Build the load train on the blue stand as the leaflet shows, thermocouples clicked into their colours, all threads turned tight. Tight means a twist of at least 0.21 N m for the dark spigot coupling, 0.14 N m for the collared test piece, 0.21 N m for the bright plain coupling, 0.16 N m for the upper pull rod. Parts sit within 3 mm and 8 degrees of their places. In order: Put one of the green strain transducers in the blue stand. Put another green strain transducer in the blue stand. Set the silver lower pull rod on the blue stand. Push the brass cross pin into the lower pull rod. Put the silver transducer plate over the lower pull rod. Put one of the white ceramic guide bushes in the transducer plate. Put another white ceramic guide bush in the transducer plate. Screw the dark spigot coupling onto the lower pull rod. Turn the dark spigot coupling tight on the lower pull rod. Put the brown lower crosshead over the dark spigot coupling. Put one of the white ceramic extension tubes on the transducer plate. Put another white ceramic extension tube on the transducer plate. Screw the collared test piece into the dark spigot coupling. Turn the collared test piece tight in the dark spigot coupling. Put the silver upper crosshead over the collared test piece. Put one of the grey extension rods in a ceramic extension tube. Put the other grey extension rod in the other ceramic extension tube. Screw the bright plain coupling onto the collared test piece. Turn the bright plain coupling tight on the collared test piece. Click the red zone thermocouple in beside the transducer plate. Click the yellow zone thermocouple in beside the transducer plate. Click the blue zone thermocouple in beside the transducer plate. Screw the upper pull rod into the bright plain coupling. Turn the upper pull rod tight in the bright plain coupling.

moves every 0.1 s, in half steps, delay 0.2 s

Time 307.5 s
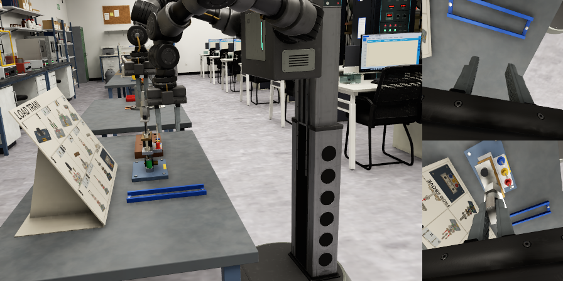C515 R436550606500600500600500498012e453461662 L466566537500600500598500521042e504468498

R503500500500612500500
R501500502500588500500e495512504
R500500500500556500500
R500500500500528500500
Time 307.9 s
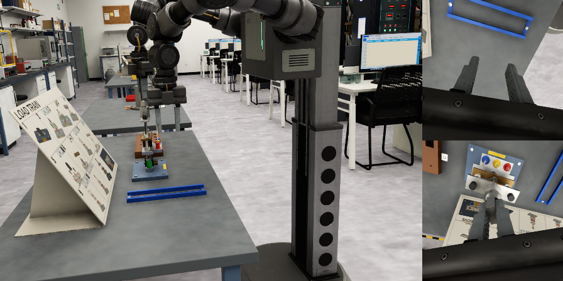C515 R436550606500600500561501421012e453463663 L466566537500600500598500521042e504468498

R502500499500510500500
R501500502500504500500
hold
R500500500
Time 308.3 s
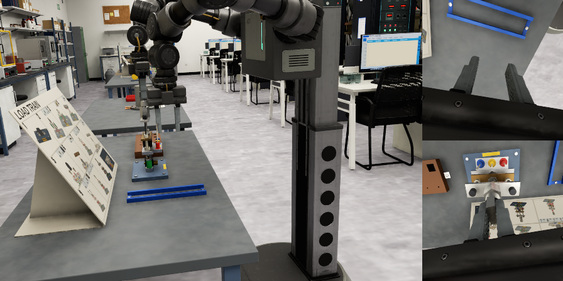C515 R436550606500600500530501405012e452464663 L466566537500600500598500521042e504468498

hold
R500500500500500500526
hold
hold
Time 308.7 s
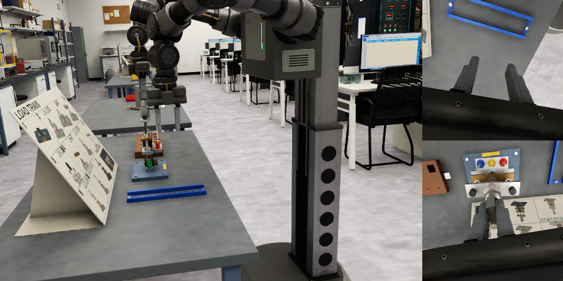C515 R436550607500600500529500404012e452464663 L466566537500600500598500521042e504468498

hold
hold
hold
R502498499500492500500
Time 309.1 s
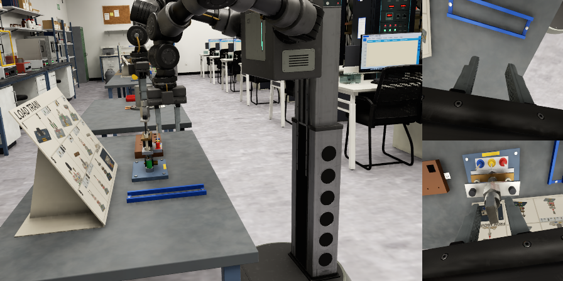C515 R436550607500600500529500404037e452464663 L466566537500600500598500521042e504468498

R502498499500450500500
R500500500500404500500
R501500502500382500500e511472494
R501498502500376500500
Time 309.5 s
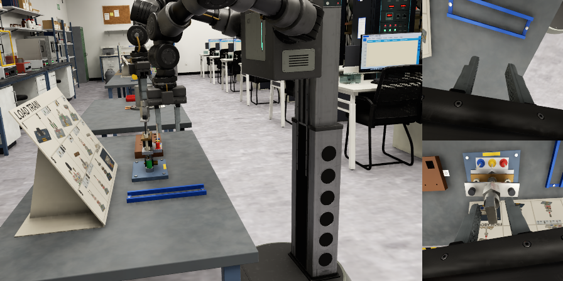C515 R436550606500600500542500409038e452463663 L466566537500600500598500521042e504468498

R501498502500376500500
R500500500500376500500e516472487
R500500500500376500500
R500500500501376502500
